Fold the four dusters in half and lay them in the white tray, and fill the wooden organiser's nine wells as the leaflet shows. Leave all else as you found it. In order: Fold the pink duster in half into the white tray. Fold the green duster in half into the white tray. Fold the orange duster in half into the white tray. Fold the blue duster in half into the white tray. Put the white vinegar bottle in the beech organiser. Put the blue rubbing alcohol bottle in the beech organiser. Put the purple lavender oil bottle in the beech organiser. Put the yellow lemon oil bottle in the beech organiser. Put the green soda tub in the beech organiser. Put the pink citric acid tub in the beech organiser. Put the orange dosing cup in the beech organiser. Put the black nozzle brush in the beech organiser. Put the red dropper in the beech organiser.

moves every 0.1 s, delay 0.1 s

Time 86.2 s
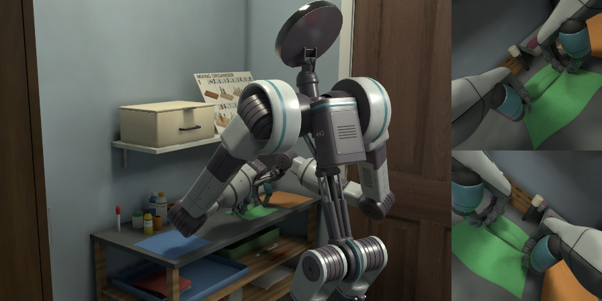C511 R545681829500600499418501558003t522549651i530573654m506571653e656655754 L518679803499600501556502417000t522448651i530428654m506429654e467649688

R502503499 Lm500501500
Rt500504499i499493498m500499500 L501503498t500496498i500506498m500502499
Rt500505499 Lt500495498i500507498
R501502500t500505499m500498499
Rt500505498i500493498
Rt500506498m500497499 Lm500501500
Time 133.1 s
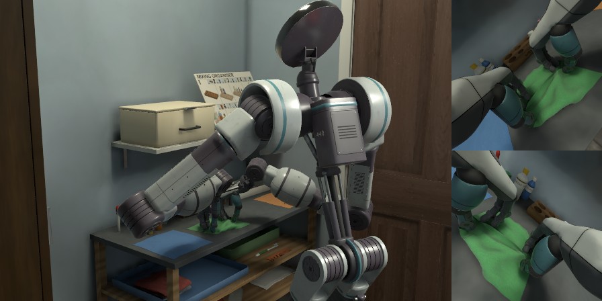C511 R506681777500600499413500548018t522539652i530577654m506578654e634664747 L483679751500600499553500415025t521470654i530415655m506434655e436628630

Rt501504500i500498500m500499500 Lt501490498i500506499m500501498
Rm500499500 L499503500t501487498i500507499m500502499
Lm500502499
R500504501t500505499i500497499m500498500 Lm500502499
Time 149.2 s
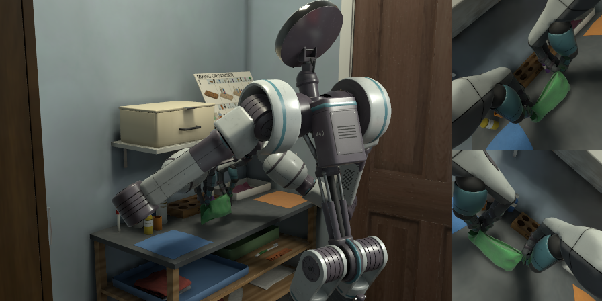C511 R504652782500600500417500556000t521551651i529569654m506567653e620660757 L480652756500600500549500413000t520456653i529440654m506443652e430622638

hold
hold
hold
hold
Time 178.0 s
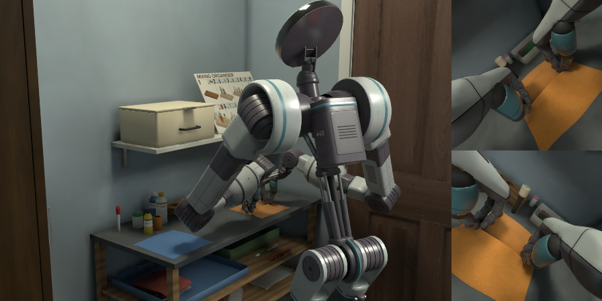C511 R553681839500600500419500559000t520553653i530564655m506578654e663650759 L528679812499600502553502415000t523448651i530430653m505440654e473648698

Rt502512496i499489496m500498499 Lt499495499i500503500m501503499
R500503501t503513496i499488496 L499502500t499494498i500503499
L499501500i500503499m501504499
Lt499494498i500504499
Rm500499500 Lm500504498
hold
R501503501
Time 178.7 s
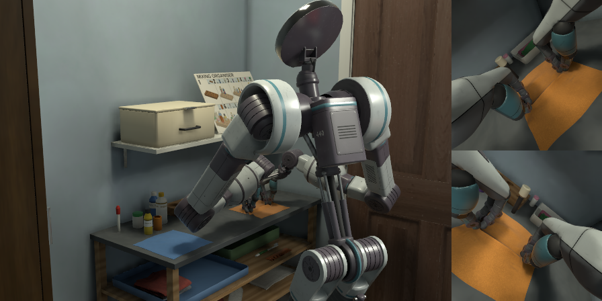C511 R553681839500600500419500559000t520553653i531563655m506576653e663650759 L528679812499600501553502415000t523446651i530432653m506441654e473648698

Rt503514495i498489496
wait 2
R501501501 L500500500
R501500501 L500499500
R500498501 L500498500
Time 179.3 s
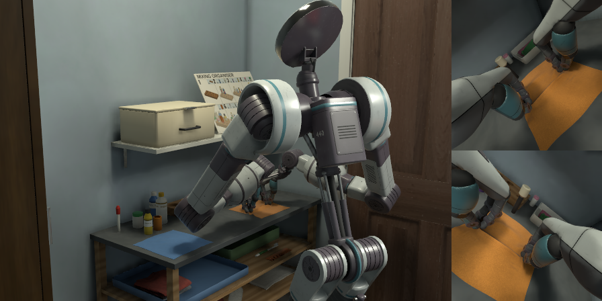C511 R553681839500600500419500559000t518554653i530563655m506576653e663650759 L528679811499600501553502415000t523445651i530432653m506442654e473648698

R500497500 L500497500
R500496500 L500496500
R500496500 L500495500
R500495500 L501495500t500495498
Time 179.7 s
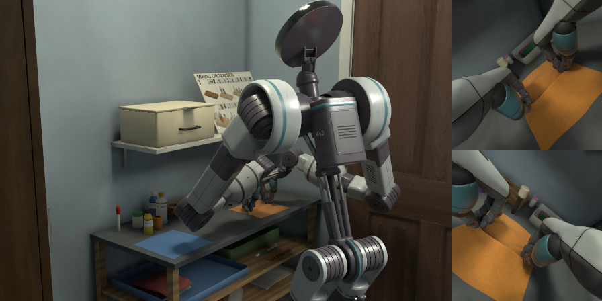C511 R553679839500600500419500559000t518554653i530563655m506576653e663649759 L528677811499600501553502415000t523446651i530431653m506443653e473648698

R500496500 L501496500
R500498500
hold
Lm500497499
Rt504511496i499492496
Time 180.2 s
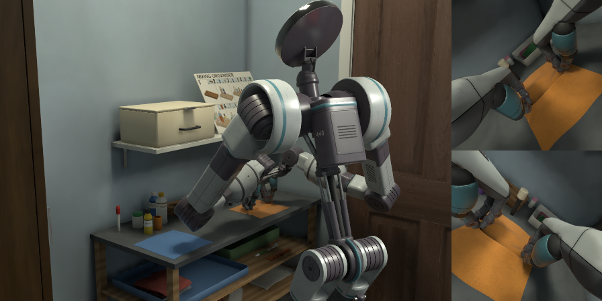C511 R553678839500600500419500559000t518554653i530563655m506576653e663649760 L528676811499600501553502415000t523445651i530431654m506443653e473647699

R500500500t504510496i500496498 L500500500t500496499
Rt504502498i500502499m500501500 L499500501t499503500i500500499m500493501
R501500499t503489500i501512500m500503501 L498500501t499513502i500493501m500486502
Rt502482501i501516500m500504502 L498500501t499519502i500489501m500481502
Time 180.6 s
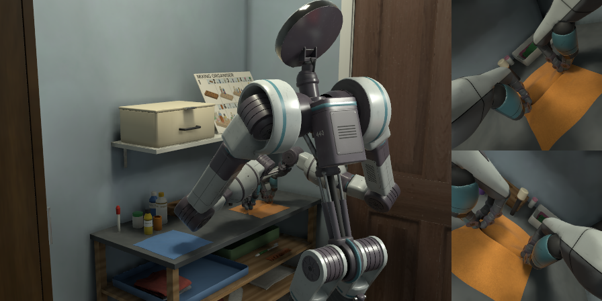C511 R553678839500600500419500559000t519553652i530564655m506576653e663649760 L528676812499600501553502415000t523446651i530430653m506438652e473647699

R502501498i500515501 L498500501i500491501
Ri500508500m500502500 L498500502499500499500
R502501499499500499500t501498500i499501499 L499501502
R501501500 L500502501
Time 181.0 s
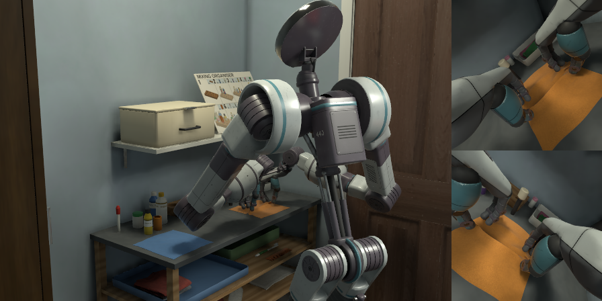C511 R553678838500600500419500559024t521536653i530581655m506580655e664649760 L527676812499600501553501415023t521464653i530420654m506420654e472647699

R500502500 L500503500
hold
hold
R500504500 L500504500
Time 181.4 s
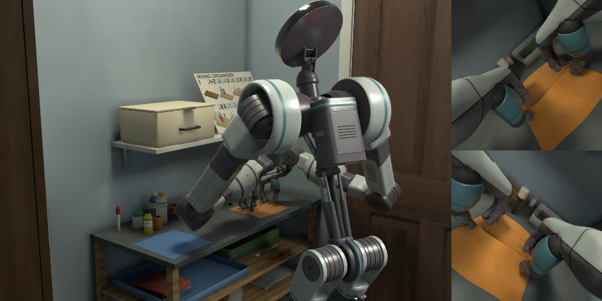C511 R554678838501600499419501559024t521536653i530580654m506580654e663649760 L527676812500600500553500415024t522464653i530420654m506419654e472647699

R500507500 L500507500
R500506500 L500507500
hold
hold
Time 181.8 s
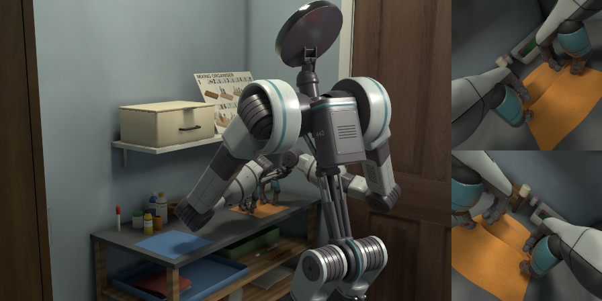C511 R554680838501600499419501558024t521536653i530580654m506580654e663649759 L527678812500600500553500415024t522464653i530420654m506419654e473648699

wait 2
R500501500
R500503500 L500502500
R500504500 L500504500
R500504500 L500504499
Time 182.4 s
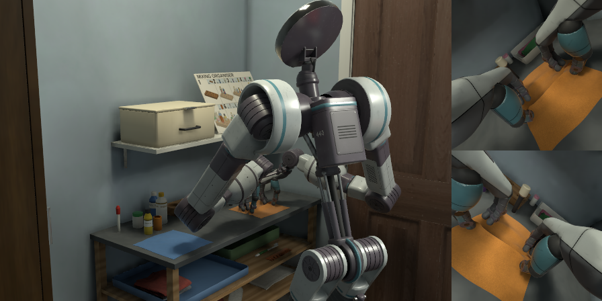C511 R554681838501600499419501559024t521536653i530580654m506580654e663649759 L527679812500600500553501415024t522464653i530420654m506419654e473648698

R500505500i500501500 L500505499
L500504500
Lt500499500i500501500
Rt500499500i500501501 Lt500495499i500503499m500502499
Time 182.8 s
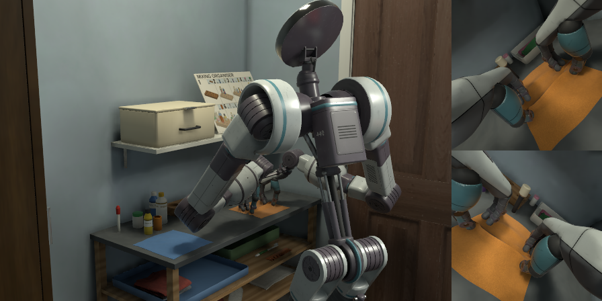C511 R553681838501600499419501559023t521536653i530580654m506580654e663649759 L527679812499600501553501415024t522464653i530420654m506419654e473648698

Lt500492498i500505498m500503499
Ri501502501 Li500505499
Lt501492499i500505500
Lt501493499i500502500
Li500502500m500501500
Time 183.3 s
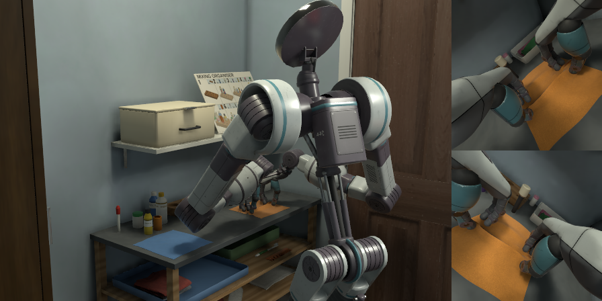C511 R554681838500600500419500559024t521535653i530579654m506580654e663649759 L527679812500600500553501415015t522459652i530424653m506422653e473648698

Ri500503501 Lt500500501
Rt500501500i500501501m500499500 Li500500501
Rt500505500i500496500m500496500 L500503500499500499500t500499500i500501500m500502500
R501504499i500495500 Lt500498499i500503499m500503500
R501504499500500500500t500504500i500495500m500496500
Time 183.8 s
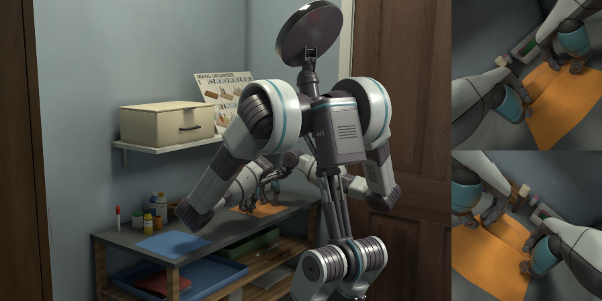C511 R553681839500600500419500559021t522537653i530578655m506579654e663649759 L527679812500600501553500415011t522455652i530425654m506423653e473648698

Rt500504500i500499500m500496500 L500503500498500500500
Rt500504500i500500499m500496500 Lt500499500i500502500
Rt500505500m500496500
Rt500505500m500496500 L500503499
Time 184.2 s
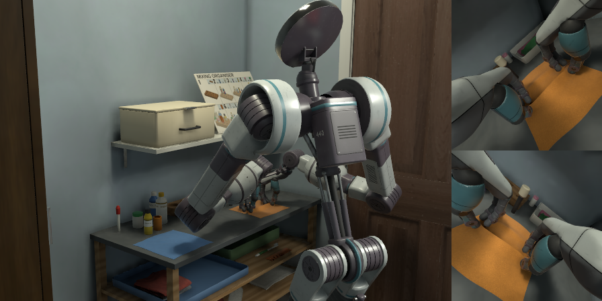C511 R554681838499600500419500559013t522542653i530577655m506574654e664649758 L527679813500600500553499415007t522453651i530426653m506425653e473648699

Rt500505500i500501500m500495500 Li500503499m500501500
Rt500506499m500495500 Lt500499500
Rt500507499m500495500
Rt500507499i500501500m500495500
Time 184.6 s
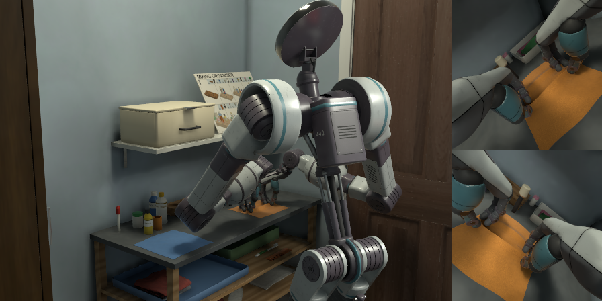C511 R554681838500600500419500559009t522544654i530577654m506568655e664649759 L527679813500600500553499415006t522453651i530426653m506426653e473648698

Rt500508499m500495500 Lm500501500
R499503501t500508499m500495500 L500504500
Rt500509499
R500504501m500499499
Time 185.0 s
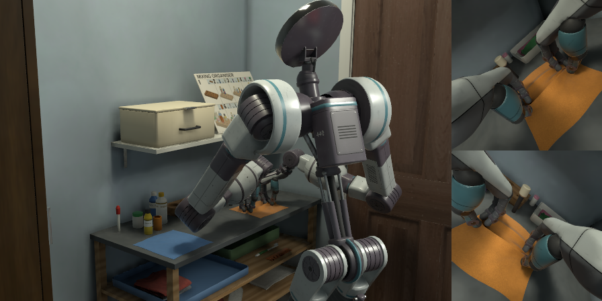C511 R554681838500600499419501559003t521547654i530578654m506563655e664649759 L527679813500600500553499415005t523452651i530427653m506427653e473648698

Rt500509497i500498499m500498498 Li500502500
Rt501512496i500495499m500496498
Rt501512496i500495499 Lt500499500
Li500503500
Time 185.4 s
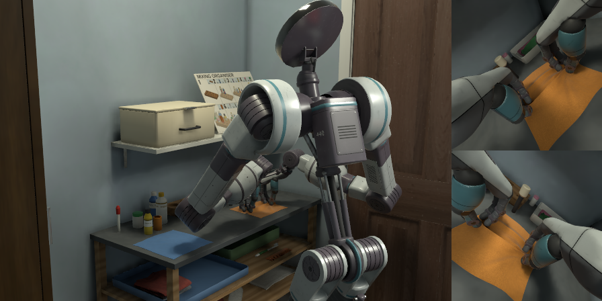C511 R554681838500600500419500559000t522550654i530576654m506563655e664649759 L527679813500600500553500415005t522452651i530427653m506427653e473648699

Lm500501500
Rt499509497
Lt500499500i499503499m500501500
L501504499m500501500
hold
R500504500 L500503498t499499500
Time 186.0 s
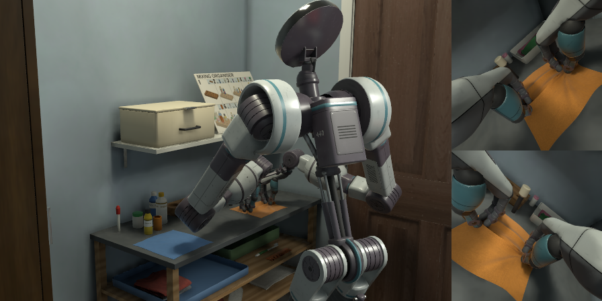C511 R554681838500600500419500559000t524552653i530574653m506563655e664649759 L527679813500600500553500415002t523451651i529428654m506428653e473648699

hold
Li500504499m500501500
Lt500499500
hold
Lm500501500
Rt499509497i500498500 Lt500498499i500504499
Rt499512495i500496499m501494497 Lt501495498i500506498m500502499
R501503500t499513495 Li500506498
L500502500
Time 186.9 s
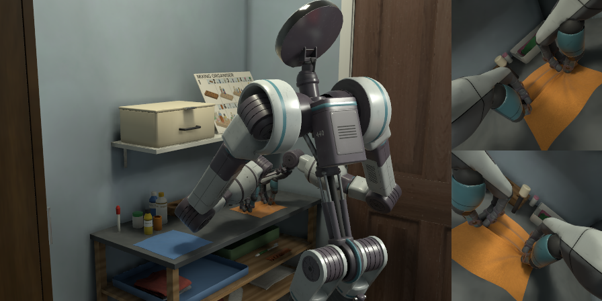C511 R553681838500600500419500559000t524553653i530574653m506563655e664649759 L527679812500600499553499415000t522447650i530430653m506431653e473648698

Lm500501500
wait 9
R501502500 L501501499
R501501500 L501500499
R501499500 L500498500
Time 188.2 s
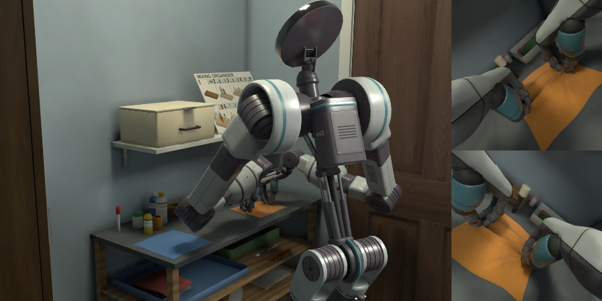C511 R554681838500600500419500559000t524553653i530573653m506563655e664649759 L527679812500600499553499415000t522447650i530431653m506432653e473648699

R500498500 L500496500
R500496500 L500495500
R500495500 L500495500t500496499
R500494500 L500494500i500505499
